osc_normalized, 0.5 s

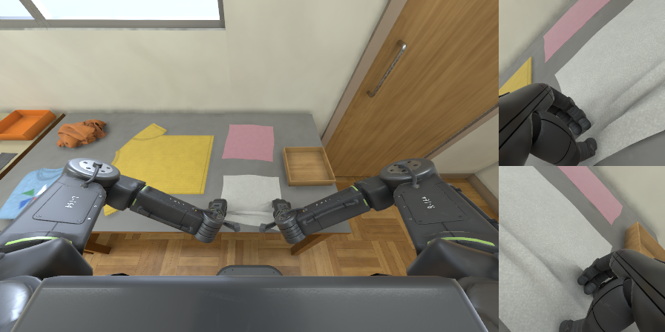R 356 -104 793, 1 0 -100, 100 0 1, 44, tips 12 14 105, 17 72 105, 4 68 105, -10 67 103, -23 69 92. L 358 103 791, 1 0 -100, -100 0 -1, 13, tips 14 -31 102, 18 -55 104, 3 -58 104, -10 -54 102, -23 -56 92. Base. Head 0 54. Camera 125 0 1446, 58 0 -81, 0 -100 0

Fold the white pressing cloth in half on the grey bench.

[0.007, 0.004, 0.018, 0.000, 0.000, 0.000, -0.13, 0.000, 0.008, -0.003, 0.000, -0.045, 0.000, -0.004, -0.005, -0.003, 0.000, 0.000, 0.000, 0.000, 0.000, 0.000, 0.006, -0.001, 0.006, 0.000, 0.000, 0.000, 0.63, 0.000, 0.000, 0.000, 0.000, 0.000, 0.000, 0.000, 0.014, 0.004, 0.000, 0.007, 0.001, -0.001, 0.013, 0.000, 0.000, 0.000, 0.000, 0.000, 0.000]
